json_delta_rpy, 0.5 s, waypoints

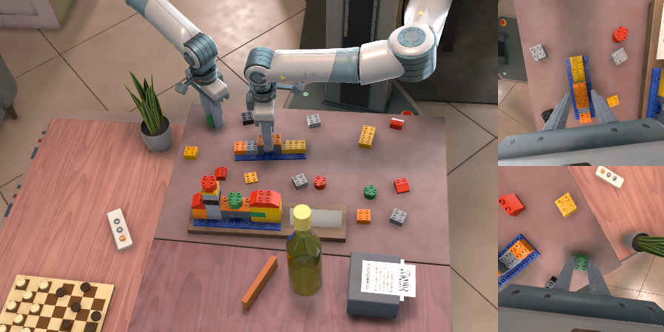R 532 -268 16, 0 -1 -100, -49 -87 1, 31. L 585 -82 60, 0 0 -100, 95 31 0, 50. Base. Camera 1542 347 1323, -54 -28 -80, -35 93 -10

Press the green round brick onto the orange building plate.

{"right": {"position": {"x": 4.1, "y": 27.7, "z": 17.1}, "rotation": {"roll": 0.3, "pitch": -0.1, "yaw": -5.0}, "grip": 0.16}, "left": {"position": {"x": 10.4, "y": 48.7, "z": 29.4}, "rotation": {"roll": -0.1, "pitch": 0.0, "yaw": 4.9}}}
